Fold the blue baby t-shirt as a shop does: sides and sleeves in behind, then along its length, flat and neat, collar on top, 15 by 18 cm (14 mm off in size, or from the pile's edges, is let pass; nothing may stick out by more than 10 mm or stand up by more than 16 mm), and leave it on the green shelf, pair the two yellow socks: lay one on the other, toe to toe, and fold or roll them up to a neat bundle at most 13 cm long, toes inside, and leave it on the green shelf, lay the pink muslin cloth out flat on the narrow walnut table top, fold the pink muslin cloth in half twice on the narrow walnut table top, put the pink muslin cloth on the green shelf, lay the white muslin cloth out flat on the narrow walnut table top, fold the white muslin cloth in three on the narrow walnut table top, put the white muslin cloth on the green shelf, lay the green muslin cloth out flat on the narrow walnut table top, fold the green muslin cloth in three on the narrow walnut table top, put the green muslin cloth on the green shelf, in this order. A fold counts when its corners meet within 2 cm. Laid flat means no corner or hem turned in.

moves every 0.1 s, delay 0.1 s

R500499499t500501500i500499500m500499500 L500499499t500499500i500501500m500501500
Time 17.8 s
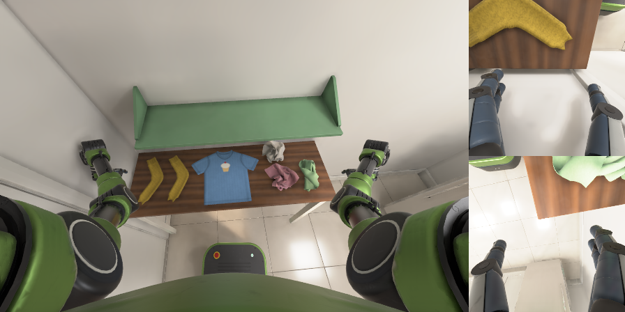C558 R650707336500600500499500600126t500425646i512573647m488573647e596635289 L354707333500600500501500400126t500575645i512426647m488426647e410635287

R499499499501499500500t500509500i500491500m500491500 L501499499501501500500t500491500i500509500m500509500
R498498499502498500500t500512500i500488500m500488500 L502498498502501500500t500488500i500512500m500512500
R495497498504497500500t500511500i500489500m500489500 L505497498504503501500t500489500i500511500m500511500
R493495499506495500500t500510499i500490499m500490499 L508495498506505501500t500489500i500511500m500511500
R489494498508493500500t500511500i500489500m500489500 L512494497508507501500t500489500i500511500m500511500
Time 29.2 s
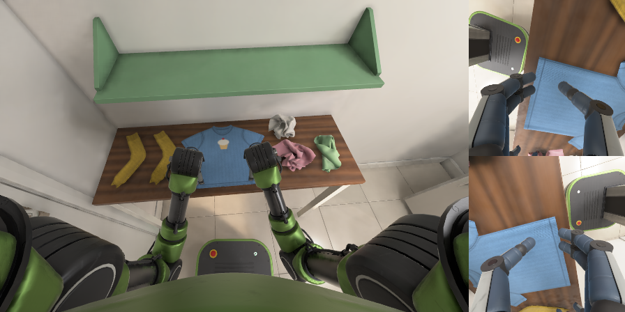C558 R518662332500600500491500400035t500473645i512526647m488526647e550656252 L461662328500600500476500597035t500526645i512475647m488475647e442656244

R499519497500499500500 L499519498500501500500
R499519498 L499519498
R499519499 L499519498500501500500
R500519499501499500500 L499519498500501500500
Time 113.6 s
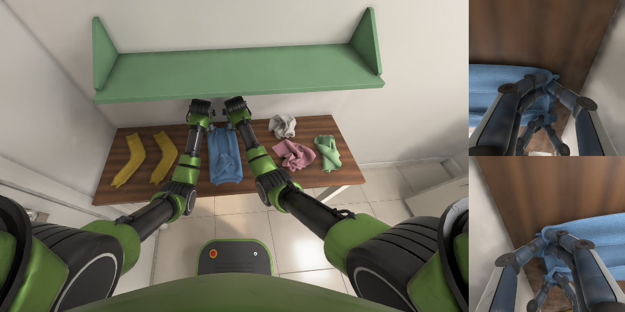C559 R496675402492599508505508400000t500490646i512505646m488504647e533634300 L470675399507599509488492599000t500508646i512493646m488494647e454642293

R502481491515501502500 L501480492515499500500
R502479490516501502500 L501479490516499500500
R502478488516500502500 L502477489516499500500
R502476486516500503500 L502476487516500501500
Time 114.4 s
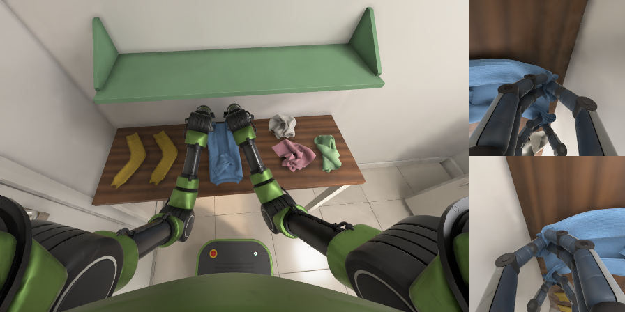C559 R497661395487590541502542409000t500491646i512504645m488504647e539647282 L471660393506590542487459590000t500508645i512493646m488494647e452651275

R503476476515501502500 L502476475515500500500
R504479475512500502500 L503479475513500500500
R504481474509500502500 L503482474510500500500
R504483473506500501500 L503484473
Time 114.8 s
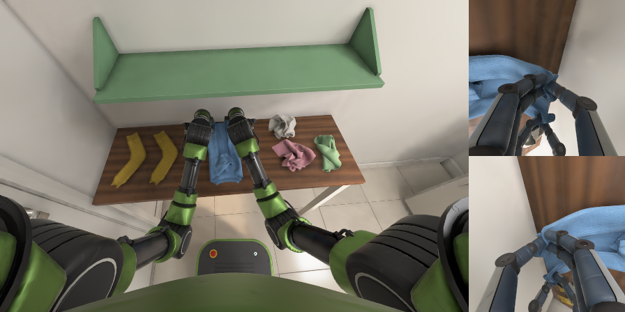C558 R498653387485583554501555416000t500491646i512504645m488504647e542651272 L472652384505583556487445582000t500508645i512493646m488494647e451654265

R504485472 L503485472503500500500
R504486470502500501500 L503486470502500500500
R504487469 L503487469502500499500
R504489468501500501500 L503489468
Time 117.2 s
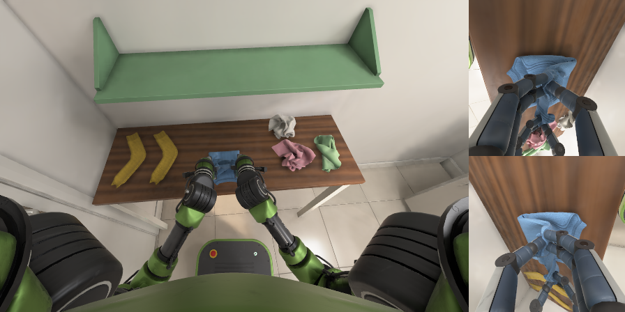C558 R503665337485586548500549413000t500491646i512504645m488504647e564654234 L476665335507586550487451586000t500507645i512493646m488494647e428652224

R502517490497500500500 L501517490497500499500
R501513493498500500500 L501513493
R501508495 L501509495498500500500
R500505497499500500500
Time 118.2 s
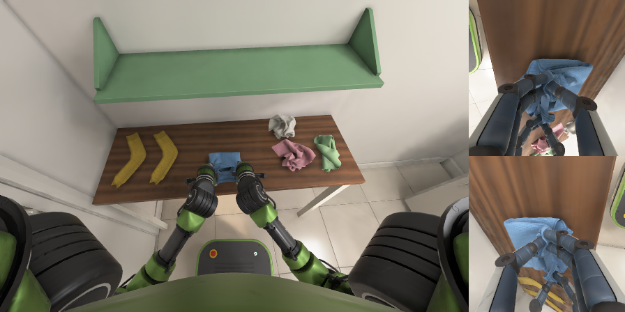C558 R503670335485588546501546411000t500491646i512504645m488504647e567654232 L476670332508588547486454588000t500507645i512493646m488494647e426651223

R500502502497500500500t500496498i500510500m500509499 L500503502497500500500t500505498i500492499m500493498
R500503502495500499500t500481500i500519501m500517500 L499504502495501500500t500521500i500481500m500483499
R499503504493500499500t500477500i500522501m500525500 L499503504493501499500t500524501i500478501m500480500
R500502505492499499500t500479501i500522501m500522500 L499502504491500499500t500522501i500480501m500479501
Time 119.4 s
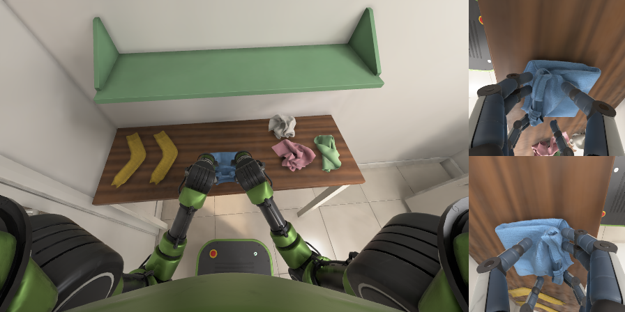C558 R503670339488597520503521402044t500469645i512530646m488530646e553656247 L476669337509597522488479597044t500531645i512470647m488470646e439655238

R500492502494500499500 L500492502494500500500
R500494501 L500494501496500500500
L500496501
R500498500499500500500
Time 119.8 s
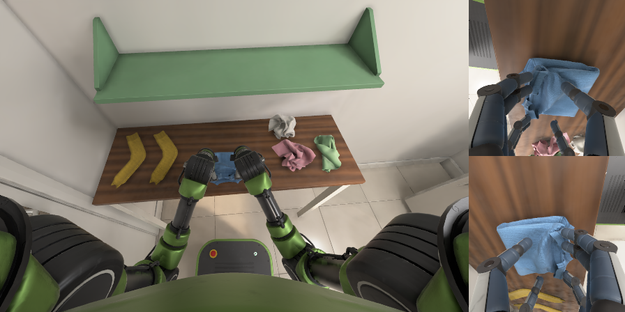C558 R503668339489598514504514401044t500469645i512530646m488530646e551656250 L476667337509598515488486598044t500531645i512470647m488470646e441656242

hold
hold
hold
hold
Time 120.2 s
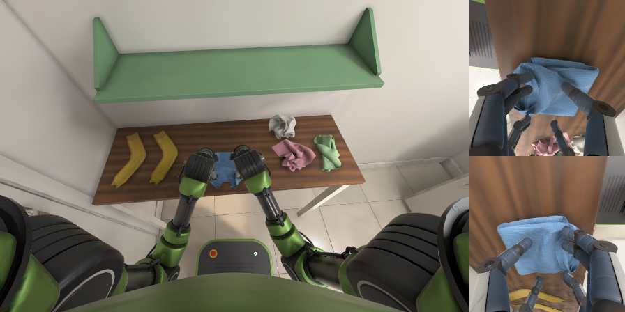C558 R503667340489598513504514401044t500469645i512530646m488530646e551656251 L475667338509598515488486598044t500531645i512470647m488470646e441656243

R499500499499500500500 L501499499499500499500
R499500499498500501500 L502499499498500499500
R497499499497500501500 L503499499497500498500
R496499499496499502500 L504500499496500497500
R494499499494499503500 L505500500495501496500
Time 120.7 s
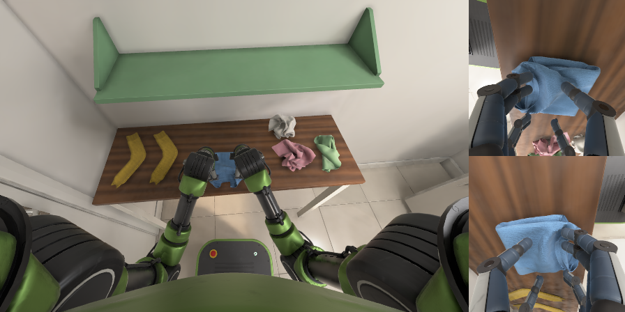C558 R502667340487599510504511401044t500469645i512530646m488530646e550656252 L476667337511599512488489599044t500531645i512470647m488470646e442656244

R493500499492499504500 L505500499493501495500
R492500499490499505500 L506500499491501494500
R492500498489499505500 L507500499490501493500
R493500497489499505500 L507500499490501493500
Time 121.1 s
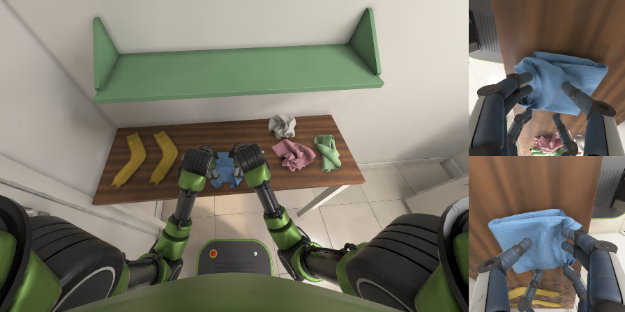C558 R499668339483598501505501400044t500469645i512530646m488530646e548655256 L478667337517598504488498599044t500531645i512470647m488470646e444656248

R493501495489499505500 L507501497489501493500
R494504493488499505500 L507504495489501494500
R495507491488499504500 L506507492489501494500
R497508489490499503500 L506508490491501495500
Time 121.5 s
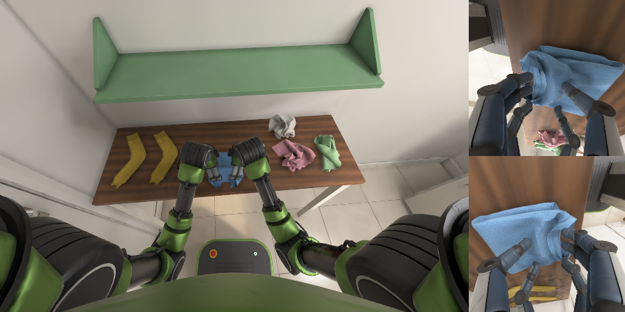C558 R497669337478597488506489401044t500469645i512530646m488530646e546655260 L481668336524597492490511599044t500531645i512470647m488470646e445656252

R498508487493499502500 L504508487493501497500
R500506485 L503506485
R501505483498500501500 L502505484498500499500
R501504483 L502503483
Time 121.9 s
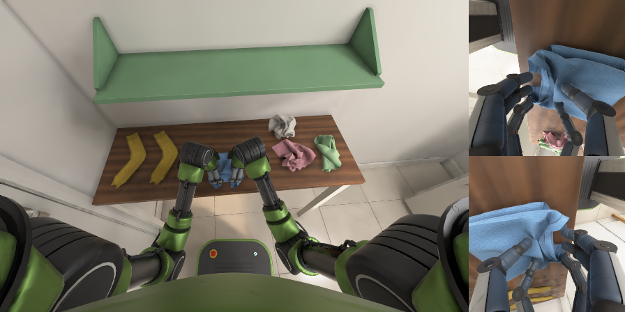C558 R499671332476595482507483402044t500469645i512530646m488530646e550655257 L484671330527595486491517598044t500531645i512470647m488470646e447656249

R501503483 L501503483
R502503483 L501503482
R502502482 L501503482
R502502481 L502502481
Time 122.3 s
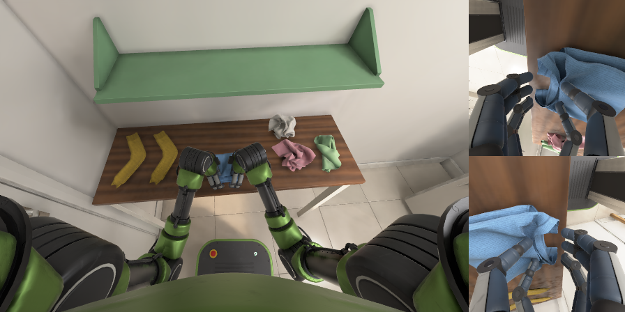C558 R497672328476595481507483402044t500469645i512530646m488530646e549656254 L482672326527595485491518598044t500531645i512470647m488470646e443656245

R501502480 L502502480
R501502480 L502502480
R501502480 L501502481
R502502482 L501502482
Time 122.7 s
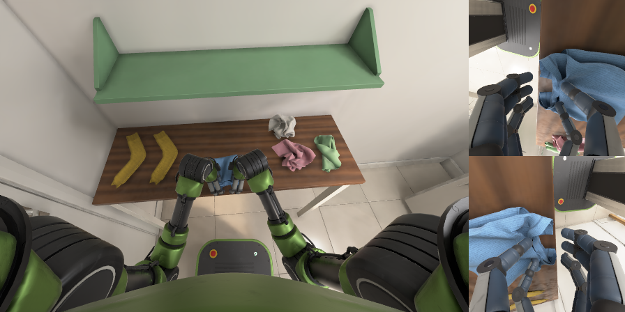C558 R497673321476595482507483402044t500469645i512530646m488530646e552656249 L483673320527595486491517598044t500531645i512470647m488470646e440656240

R502502485 L501501485
R502500489 L501500488
R502498493 L500498492
R503494496 L499494495
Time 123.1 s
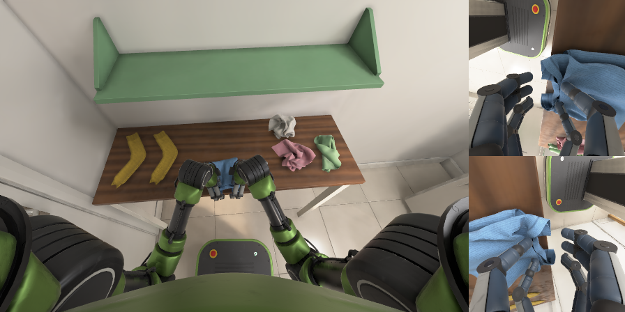C558 R498673318476595482507483402044t500469645i512530646m488530646e554656246 L483673317527595486491518598044t500531645i512470647m488470646e439655237

R504489497 L497490496
R505486498 L496486497
R505484498 L495485497
R504485498 L496485498
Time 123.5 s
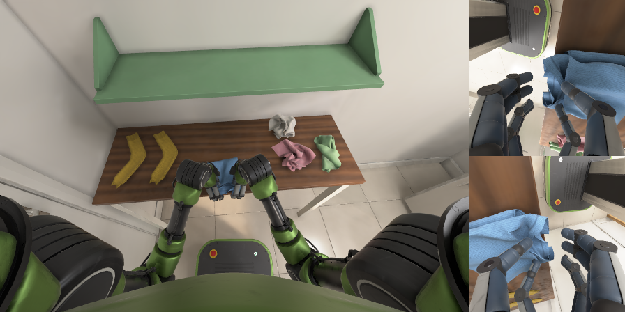C558 R499670317475595482507483402044t500469645i512530646m488530646e553656246 L482669316527595486491518598044t500531645i512470647m488470646e439655237

R504486498 L496486498
R503490499 L497489499
R502492499 L498492499
L499495499
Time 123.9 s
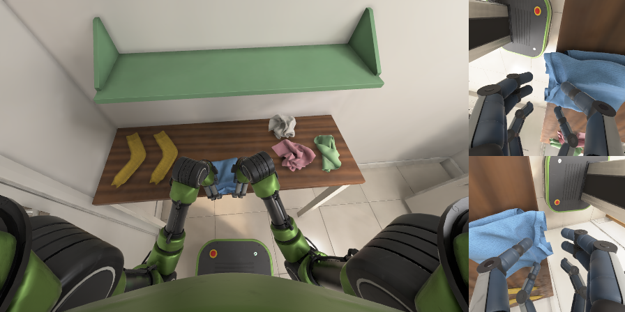C558 R500666317476595481507483402044t500469645i512530646m488530646e553656248 L481665316527595486491518598044t500531645i512470647m488470646e440656239

hold
hold
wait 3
R501500499501500499500 L499500499502500501500
R502500500503500499500 L498501498503500502500
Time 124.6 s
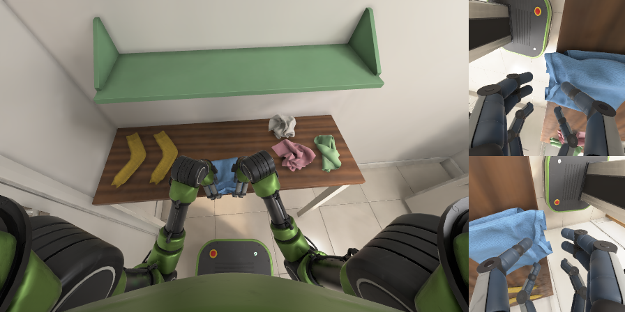C558 R500665317476595481507483402044t500469645i512530646m488530646e552656248 L480665316527595485491518598044t500531645i512470647m488470646e440656239

R502501500505500499500 L497501497505500502500
R503502500507501498500 L497502497507499503500
R503504500509501498500 L496503496508499503500
R503505499511501497500 L496505496510499504500
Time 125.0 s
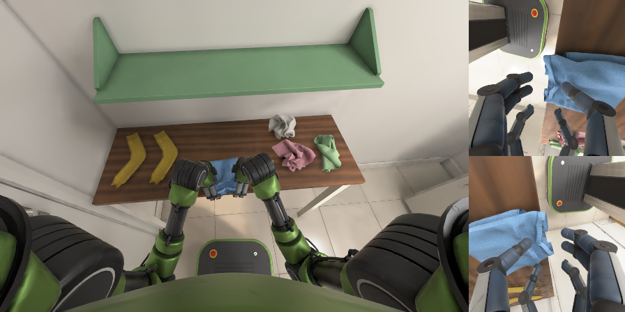C558 R501666318477596487506488401044t500469645i512530646m488530646e554656245 L480666315525596491490512599044t500531645i512470647m488470646e438655235

R503506500512501497500 L495506496511499505500
R503507499513501497500 L496507496512499505500
R503508499513501497500 L496508496512499505500
R502510499513501497500 L498509496512499505500
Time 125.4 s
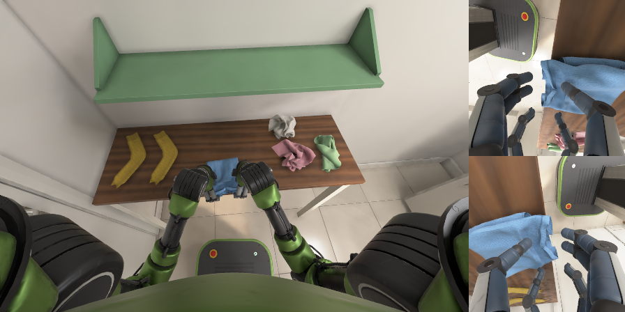C558 R502668318481598501505502400044t500469645i512530646m488530646e559656239 L478668314519598504488498599044t500531645i512470647m488470646e432653227

R502511499513502497500 L499510497512499505500
R501512499511501498500 L499513497511499504500
R500514499510501499500 L500515498510499503500
R500517499508501499500 L500517498509499502500
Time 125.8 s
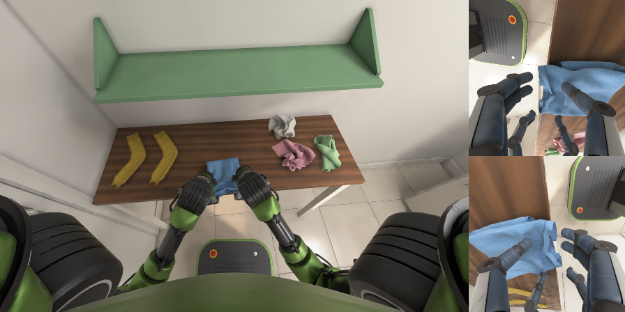C558 R503672319483598514503514401044t500469645i512530646m488530646e564654234 L477672314514598516488486598044t500531645i512470647m488470646e426651222

R500518498508501499500 L500517499508499502500
R500515498508501500500 L500516498507499502500
R500512497508500500500 L500512497507499502500
R501508493508500500500 L501509494508499501500
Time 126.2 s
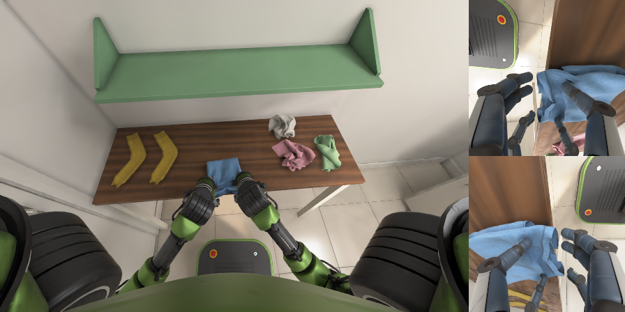C558 R503677318484596521503522402044t500469645i512530646m488530646e570653230 L477677314512596523487478597044t500531645i512470647m488470646e420649219

R501506488508500500500 L501506490508500501500
R501504483508501501500 L502504486508500501500
R502503479508501501500 L502503483508500501500
R502502478508501501500 L502502483508499500500
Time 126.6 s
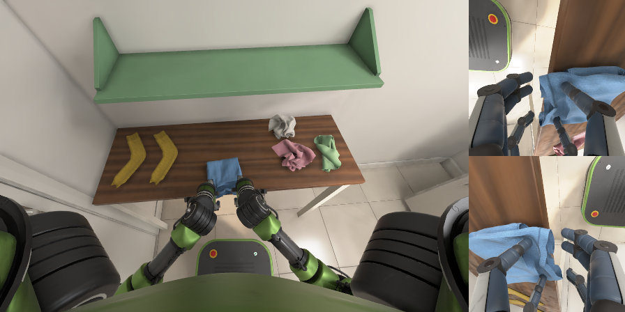C558 R503679314484594531502531405044t500469645i512530646m488530646e577651227 L478679311511594533487469594044t500531645i512470647m488470646e412646218

R502502480509501501500 L501502485509499500500
R501503485509501501500 L501503489509499501500
R501503490510500501500 L501503493510500501500
R500503495511500501500 L501503496511500501500
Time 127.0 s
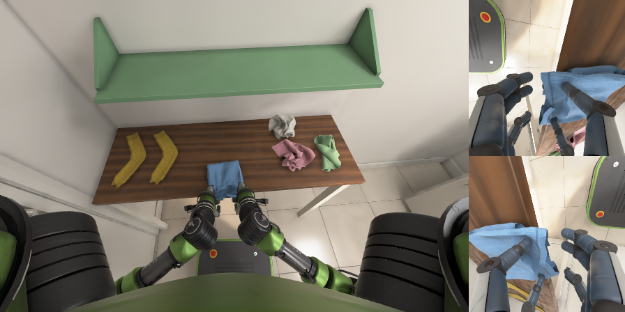C558 R503680309484591539501539408044t500469645i512530646m488530646e586648228 L478679307510591541486461591044t500531645i512470647m488470646e403643221

R500503497512500501500 L501503497512500500500
R499504498513501502500 L501503498513499501500
R500504499513501502500 L500503499513499501500
R500504499513501502500 L500504500513499501500
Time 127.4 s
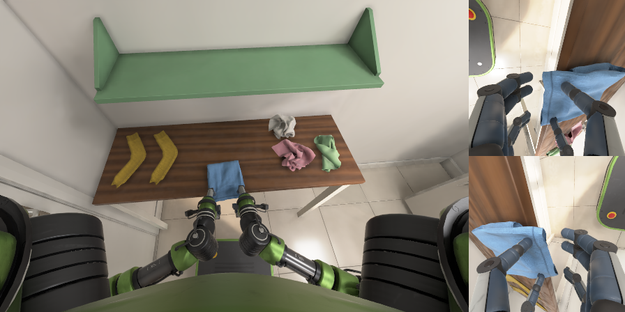C558 R503681309483585550500551414044t500469645i512530646m488530646e591646230 L478680307509585552486449585044t500531645i512470647m488470646e397641227

R500504500513500501500 L500504500513499501500
R500504500512501501500 L500504500513499501500
R500504500511501501500 L501504500512499501500
R499503500510501501500 L501503501510500500500
